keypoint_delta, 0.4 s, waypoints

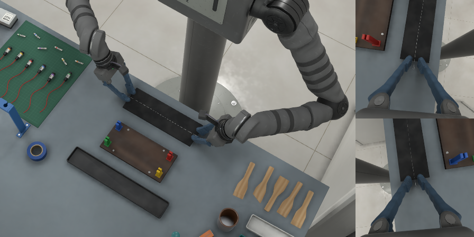R -100 1596 804, 41 87 -28, -52 -3 -85, 17. L 143 1596 656, -44 86 24, 52 3 85, 17. Camera 1614, 4 91 41, 100 -4 0

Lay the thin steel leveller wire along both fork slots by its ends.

R500503500491499485509500514 L499501500493501486511502514
